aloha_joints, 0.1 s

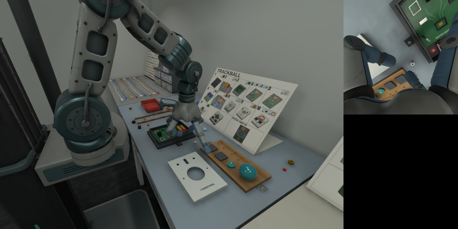R joints 89 -95 14 122 -2 44 -1, 382 -121 864, -1 3 -100, 99 15 0, 32, tips 0 -26 127, 123 0 139, 0 25 127, -123 0 139. Torso joints 552. Base. Camera 118 -572 1224, 37 81 -45, 90 -43 -2
[1.547, -1.654, 0.251, 2.133, -0.042, 0.763, -0.017, 0.20, 0.000, -0.026, 0.127, 0.123, 0.000, 0.139, 0.000, 0.025, 0.127, -0.123, 0.000, 0.139, 0.552, 0.000, 0.000, 0.000]

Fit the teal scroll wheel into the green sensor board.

[1.551, -1.605, 0.275, 2.111, -0.054, 0.756, 0.103, 0.20, 0.000, -0.026, 0.127, 0.124, 0.000, 0.138, 0.000, 0.026, 0.127, -0.124, 0.000, 0.138, 0.552, 0.000, 0.000, 0.000]
